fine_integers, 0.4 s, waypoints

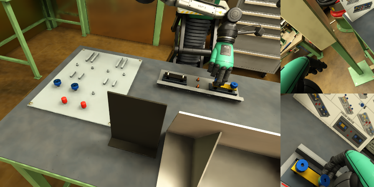R 505 3 42, -1 1 -100, 99 -14 -1, 17, tips 15 30 124, 23 63 125, 6 61 124, -10 43 56, -22 41 51. L 352 480 230, 0 0 -100, -100 0 0, 96, tips 15 12 123, 21 -106 124, 4 -106 125, -13 -107 122, -28 -104 102. Base. Camera 1056 -263 457, -72 -3 -69, -10 99 6
50487,348,4189,-23637,-20513,66,1743,1476,2986,12408,2314,6336,12497,624,6121,12435,-998,4292,5589,-2180,4149,5071,35178,48036,22961,22206,-22221,27,9600,1503,1198,12309,2111,-10565,12424,396,-10619,12530,-1256,-10691,12154,-2815,-10440,10221,0,0,0

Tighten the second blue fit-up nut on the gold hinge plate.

50551,673,4246,-29495,-10795,8,267,1739,4368,12014,2280,5895,12313,601,5671,12263,-991,4261,5600,-2135,4127,5102,35198,48098,22907,22198,-22215,40,9600,1503,1198,12309,2111,-10565,12424,396,-10619,12530,-1256,-10691,12154,-2815,-10440,10221,7,7,1
